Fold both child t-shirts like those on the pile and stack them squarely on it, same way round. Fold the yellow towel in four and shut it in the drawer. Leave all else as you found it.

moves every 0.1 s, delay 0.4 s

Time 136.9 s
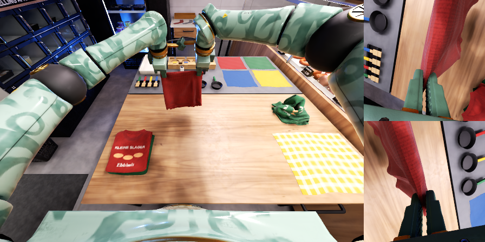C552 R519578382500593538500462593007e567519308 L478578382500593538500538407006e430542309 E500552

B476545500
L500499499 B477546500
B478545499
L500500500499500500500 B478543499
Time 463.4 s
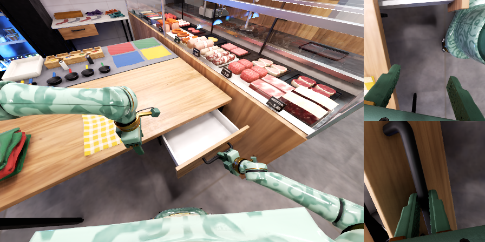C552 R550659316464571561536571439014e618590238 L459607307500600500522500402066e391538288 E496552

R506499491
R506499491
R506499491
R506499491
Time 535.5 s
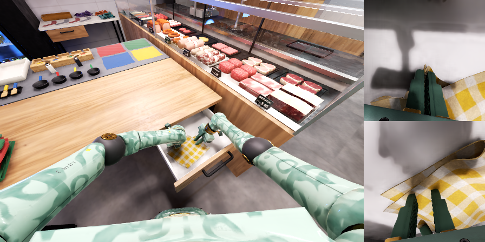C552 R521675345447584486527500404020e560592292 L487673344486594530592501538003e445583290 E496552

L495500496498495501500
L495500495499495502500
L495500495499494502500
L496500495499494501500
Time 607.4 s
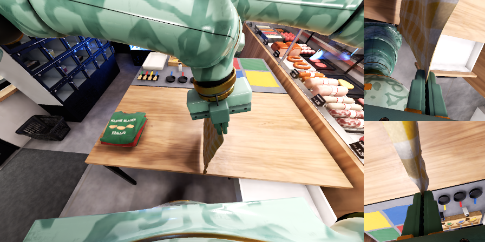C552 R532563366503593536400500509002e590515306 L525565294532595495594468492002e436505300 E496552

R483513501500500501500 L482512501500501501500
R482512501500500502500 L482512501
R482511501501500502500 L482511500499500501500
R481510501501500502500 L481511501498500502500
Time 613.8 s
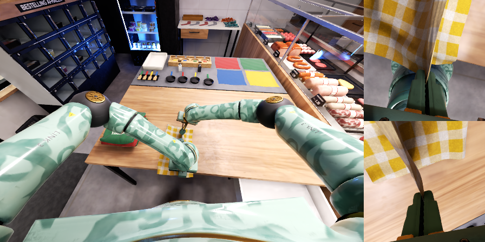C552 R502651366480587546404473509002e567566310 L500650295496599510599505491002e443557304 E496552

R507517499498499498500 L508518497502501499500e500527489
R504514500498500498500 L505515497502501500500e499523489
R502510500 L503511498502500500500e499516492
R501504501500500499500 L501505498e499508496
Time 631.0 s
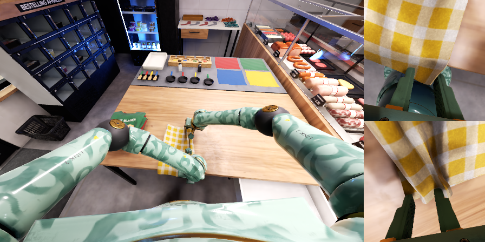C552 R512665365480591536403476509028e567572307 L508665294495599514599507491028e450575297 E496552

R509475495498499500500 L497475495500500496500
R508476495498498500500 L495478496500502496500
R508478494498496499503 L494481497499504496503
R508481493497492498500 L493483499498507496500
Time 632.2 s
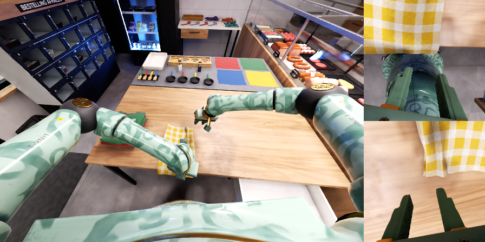C552 R524641357478594525403480487034e588554309 L503642292513599510595491469034e433561303 E496552

hold
L500500500
hold
hold
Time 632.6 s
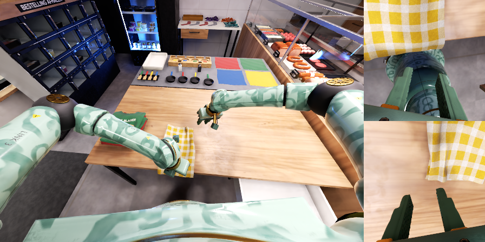C552 R527636354477595520405483475034e592550307 L497638293518598507590487458034e421557302 E496552

B494502497
B483506493
B471511488
B461515484
B452518481
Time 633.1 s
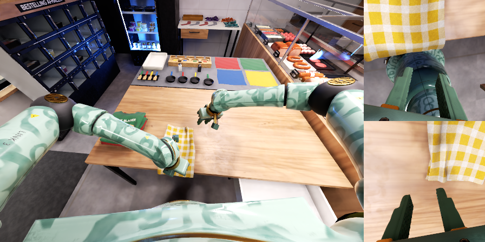C552 R527636354477595519405482475034e593549307 L496638293518598507590487457034e421557302 E496552

B447520479
B445521477
B445521477
B448520479
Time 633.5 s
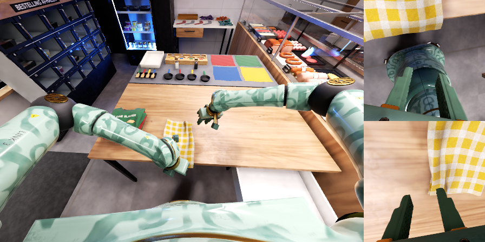C552 R527636354477595519405482475034e593549311 L496638293518598507590487458034e421557304 E496552

B454518481
B462514484
B471511488
B483506493
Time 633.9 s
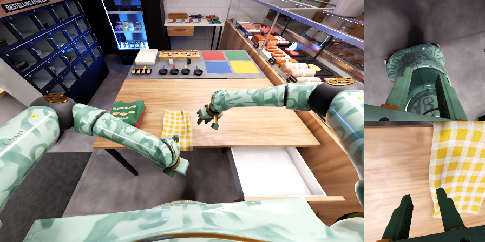C552 R527636354477595519405482475034e593549311 L496638293518598507590487458034e421557305 E496552

B494502498
hold
hold
hold
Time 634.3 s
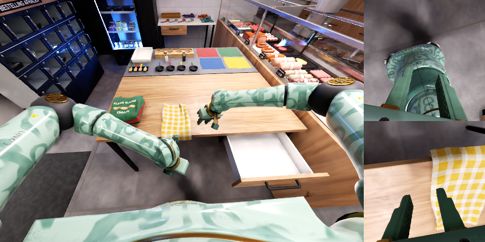C552 R527636354477595520405483475034e593550309 L496638293518598507590487457034e421557303 E496552

hold
R500501498502498498500 L497501502502501501503
R500503498504495496503 L493502506504503503500
R500504496507492495500 L490503509507505504500
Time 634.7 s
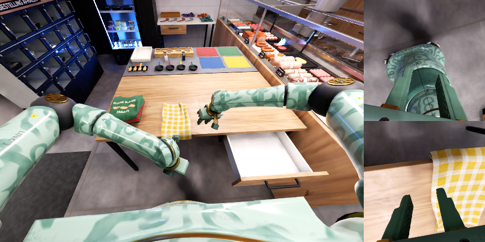C552 R527636354477595519405482475034e593549307 L496638293518598507590487458034e421557301 E496552

R500505494509490493504 L488505511509507505500
R500506494510489492500 L486505512509507505500
R499506494510489492500 L486505512509507505504
R499507494509490492500 L487506512510507506500
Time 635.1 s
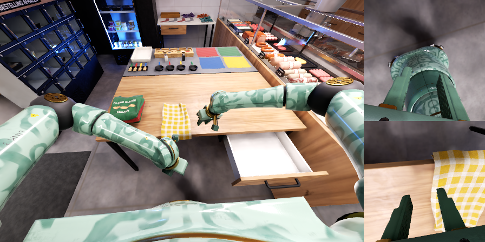C552 R527637353480595523406487469037e592549307 L494639295516598511588491454037e421557302 E496552

R499507495509489492503 L488505512510506506500
R499506495510489493500 L488505512510506505500
R498506495510489493500 L488506512510507505504
R497506495509489492500 L489506512509507506500
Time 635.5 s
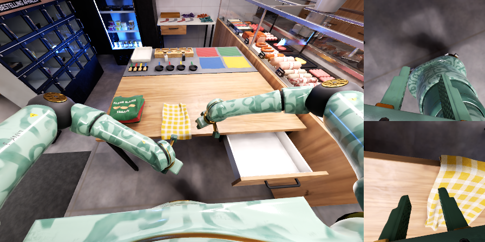C552 R527640350486593534412504453039e592551308 L488641300510597523583505445041e420556302 E496552

R497506495509490492504 L490506512509507506500e498508497
R497506495510490492500 L491506512510507505500e493515494
R496507495510489492500 L491506511510506505503e492517493
R496507496510489493500 L492506511509506505500e495514494
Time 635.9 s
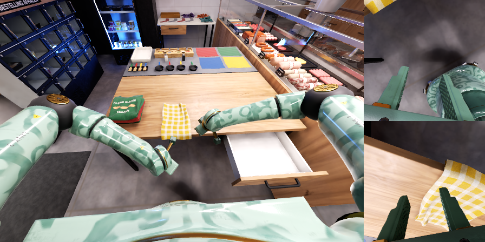C552 R526643349490589545422521441042e590554308 L483644306505593537576521438045e420557302 E496552

R497506496510489493504 L493506512510507505500e495514493
R497507496509489492500 L494506512510507506500e493517491
R496507496509490492500 L494506511510507506503e494518490
R496508496510492491500e492517497 L493507513510507507500e496518490
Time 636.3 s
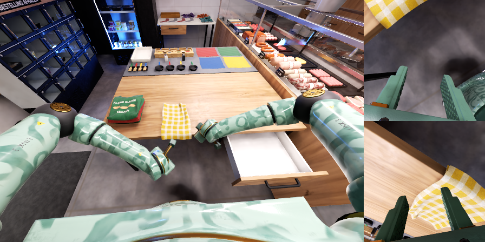C552 R524646347492582557436539434046e588558308 L479646311501587550567536435048e418562300 E496552

R496509496511493491503e493524493 L494509514511506509500e499519491
R495510496511495491500 L494509514511506510500e505516493
R494510496511495491500 L494509514511506510503e505515493
R493510495511495491500 L494510514512506510500e504517491
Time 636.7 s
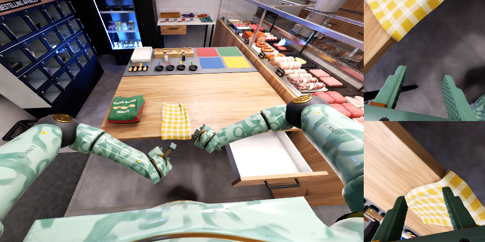C552 R523649345491574567453556432050e585562307 L476649317500578562556552435051e416569296 E496552

R492510495511495491503 L494510514512506510500e503519489
R492510496511495491500e487524489 L495510514511506510500e504518489
R492511496512495491500e489527485 L495511514511506510504e505517489
R491511495511495491500e485524486 L496511513511506510500e507517488
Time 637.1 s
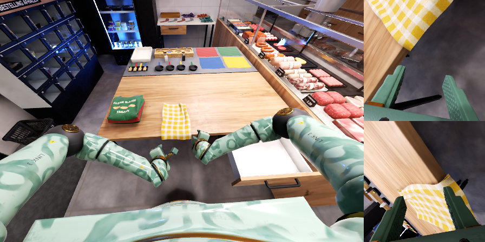C552 R520654343494563578468572439053e580572305 L473653324494566575541570441054e417576293 E496552

R490511495511495491503 L497511513511506510500e508517488
R490511496511495491500e483521486 L497512513511506510500e510517488
R490511497511495492500e485522483 L498512512511506510500e511516488
R492509497509496493500 L500509510509505508500e510513490
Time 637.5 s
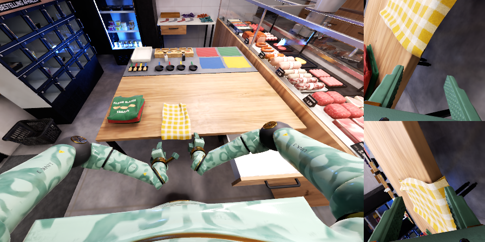C552 R516659342496549587483586451056e573582300 L471658330492551585524584452058e419584288 E496552

R494506497506497495500 L500506507506504506503e507509493
L500503503503502503500
hold
R500500500500500500500 L500500499
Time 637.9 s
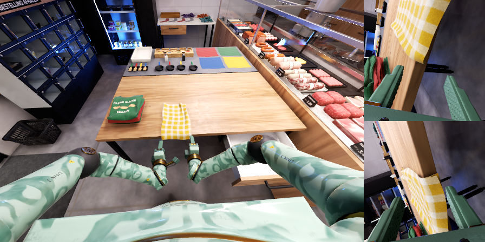C552 R512664340495534594498594466059e566591294 L470664336493535593506594465058e423592283 E496552

R500500500
hold
hold
R500500500e503504497 L500500500e498503497
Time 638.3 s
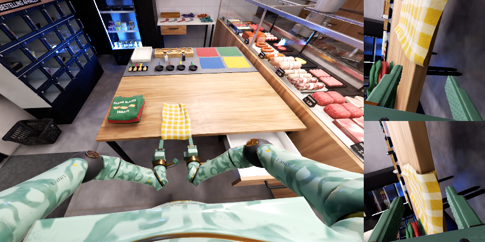C552 R511665340494531595502595469059e563594292 L470665337494531595502595469061e425594281 E496552

R499506499e516523480 L502506499500501500500e487521478
R500514498e526543461 L503514498e480542457
R502519498500500500500e523550454 L501517499e485549450
R502518500e515547453 L500516500501501500500e492546451
R502512501e506537455 L500511501e500536454
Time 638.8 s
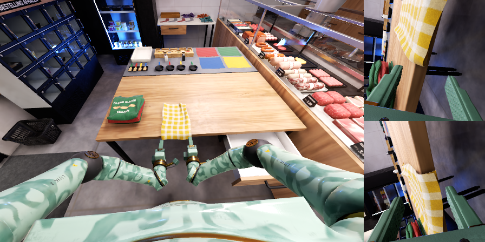C552 R511665340494531595502595469059e563594291 L470665337494531595502595469061e425595280 E496552

Re500523461 Le506522462
R501499499 L499499499
L500499499501500500500
hold
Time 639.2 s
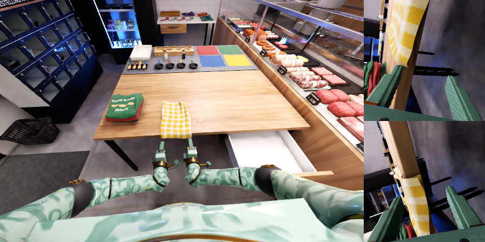C552 R510665338494532595501595468059e572607271 L471665335494532595502595468061e419607259 E496552

hold
R500499500501500499500 L500499500501500500497
R500499501502500499500 L500497502
R500499503502500500500 L500496504502500500500
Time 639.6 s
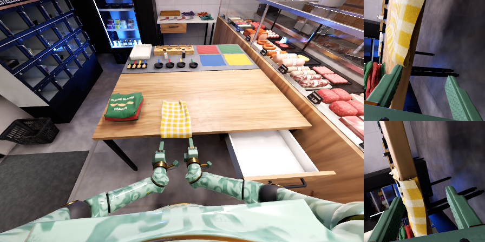C552 R511665338494531595501595469059e572611261 L470665335494531595502595469061e421611249 E496552

R500499504502500501500 L500496505503500500500
R499499503503500500500 L500497505503500500500
R499498503503500500500 L500496504502500500500
R500498504502500500500 L500496504502500500500
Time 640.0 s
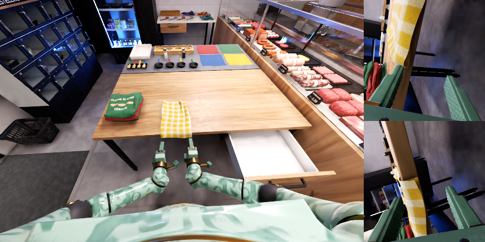C552 R511664338494530595502595470059e572611261 L470664336494530595502595470058e421611249 E496552

R500498504502500500497 L500496505503500500497
R500499504503500500500 L501497505503500500500
R500499504503500500500 L501497505503500500500
R500499504503500500500 L500496505503500500500
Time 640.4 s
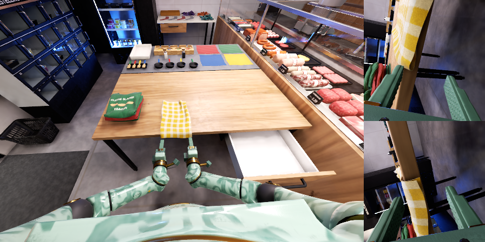C552 R511664340494526596502597474059e570611262 L470663338494526596502596474058e422611250 E496552

R500499504503500500500 L499496505503500500500
R500499504503500501500 L500497505502500500500
R500499505503500500500 L500498505502500500500
R499498505503500500500 L499498506503500501500
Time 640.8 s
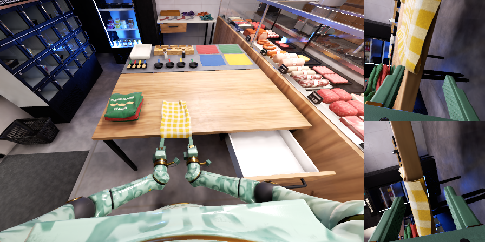C552 R511664341494522597502598478056e569611262 L471661340494522597502598478055e423611251 E496552

R500499505502500500500 L500499506503500501500
R500499505502500500500 L500499505503500500500
R499499505502500500500 L500498505
R499499505502500500500 L499499505502500500500
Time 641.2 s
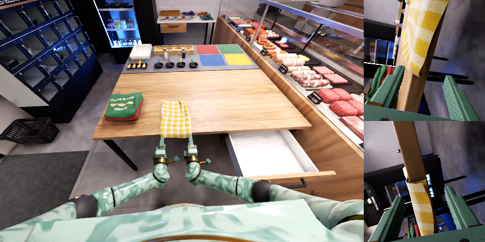C552 R511663344494518598502598483056e567611264 L470660342494518598502598482055e424611252 E496552

R500499505502500500500 L499499505
R501500505 L500499505501500500500
R500499505501500500500 L500499505501500500500
R499499505502500500500 L500500505501500500500
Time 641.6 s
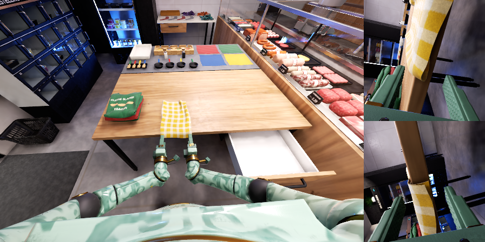C552 R511663346494514599501599486056e564611265 L470659345494514599501599486055e426610254 E496552

R499500505 L500500505502500500500
R500501505501500500500 L499499505
R500500505501500500500 L500499505501500500500
R499500505501500500500 L500500505501500500500
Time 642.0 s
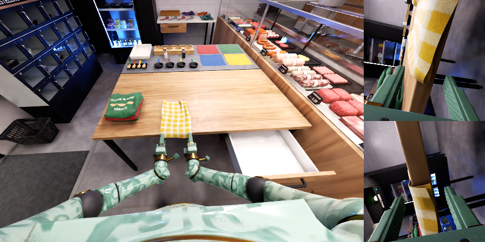C552 R511663348494512599501599488056e563610266 L470659347494512599501599488055e427610256 E496552

R500500505502500500500 L500500505502500500500
R500499504 L499500503
hold
hold
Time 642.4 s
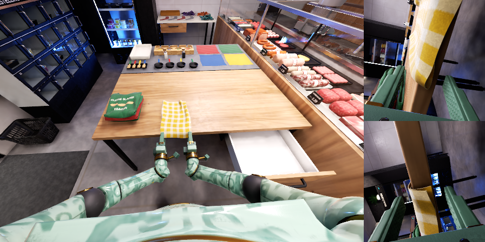C552 R510663351494510599501600490056e560610268 L470659350494510599501600490055e429610257 E496552

hold
R501499500 L501499501
R501497500499500501500 L501498503
R501495500 L501496504
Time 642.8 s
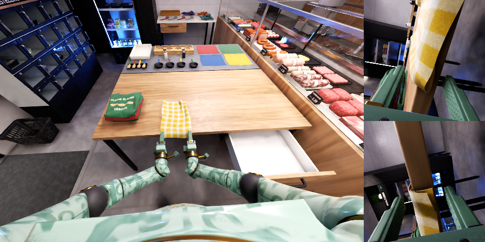C552 R510663353494508600501600492056e558609269 L470659351494508599501600492055e431609258 E496552

R501494500 L501496504499500500500
R501494500 L501496502
R500494499 L500496501
R500494499 L500496500
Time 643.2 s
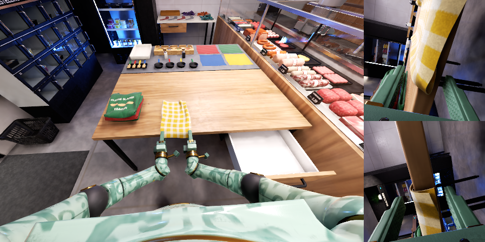C552 R510662353494509599500600491056e559609268 L470659352494508599501600492055e431609259 E496552

R501495498 L500496500
R500495498 L500496500
R500494498 L500495500
R500494498 L500495499
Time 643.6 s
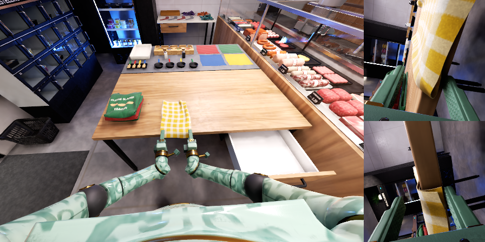C552 R511660352494509599500600491056e562609268 L471657353494509599501600491055e430609259 E496552

R500495497 L500495499
R500495497 L500496499
R501495498 L500495499
R500494499 L500495498
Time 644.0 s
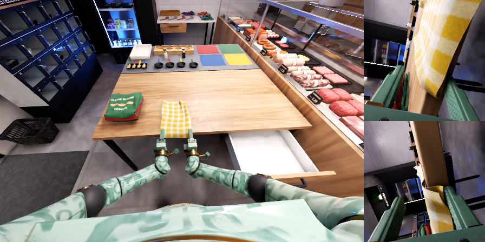C552 R511657352494509599501600491056e564609268 L470655353494509599501600491055e429609259 E496552

R500494498 L500495498
R500496500 L501495499
R500497502 L500497501
R499498504 L500499502
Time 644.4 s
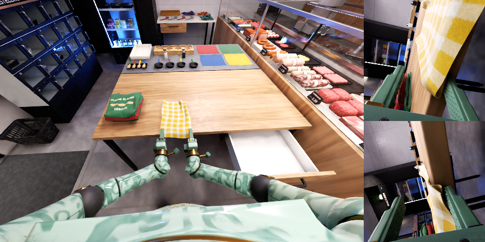C552 R511655351494509599500600491056e566610267 L470653352494509599501600491055e427609258 E496552

R499499505 L500499502
R500499504
hold
hold
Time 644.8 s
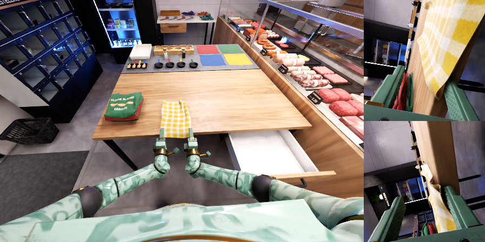C552 R511654351494509599500600491056e568610267 L470652352494509599501600491055e426609258 E496552

hold
hold
hold
L500499501
hold
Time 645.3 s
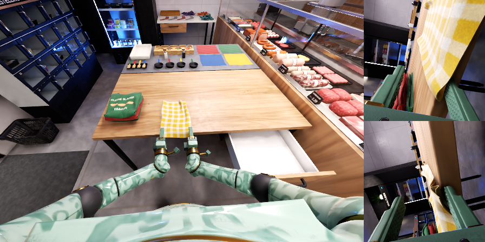C552 R511654353494509599500600491056e567609268 L470652353494509599501600491055e426609258 E496552

hold
R500501501500500500484 L500500501501500501485
R499502501500500500472 L500501500501500501473
R499503500 L500503500
R500504499500500500488 L500504500500500500488
R500506499 L500506500
R500506500500500500492 L500506500500500500492
R500505500 L500507500
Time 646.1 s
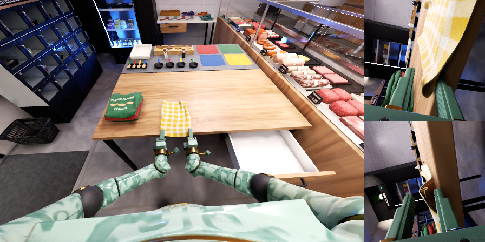C552 R511654353494509599501600491028e566609268 L470652353494509599500600491028e427609258 E496552

R500505500500500500495 L500505500500500500495
R500505499 L500507499
R500505500 L500508499
R500505500 L500509499
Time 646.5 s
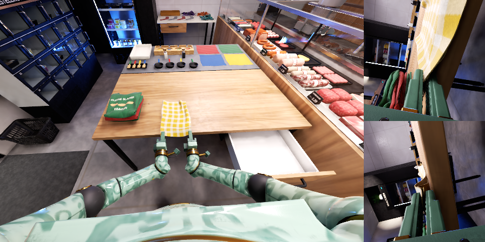C552 R511657353494509599500600491007e565609268 L470654353493508599500600492006e428609258 E496552

R500503501 L500511499
hold
hold
R500501501
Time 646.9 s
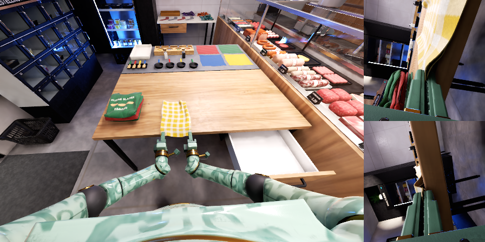C552 R511659353494508599501600492003e563610269 L471655353493506600500600494003e430609259 E496552

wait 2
R500498501 L500507499
R500494501 L500503499
R500491501 L500499499
R501491500 L500495499
